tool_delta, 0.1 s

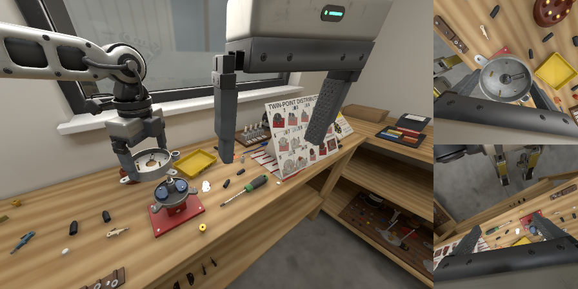R 67 82 146, 0 100 0, -95 0 -31, 110. L -166 219 290, -1 100 0, 28 0 96, 100. Base. Head -18 31. Camera 414, 0 51 86, 100 0 0

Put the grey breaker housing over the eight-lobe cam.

R500500500 L479504505500500481490 B500500500
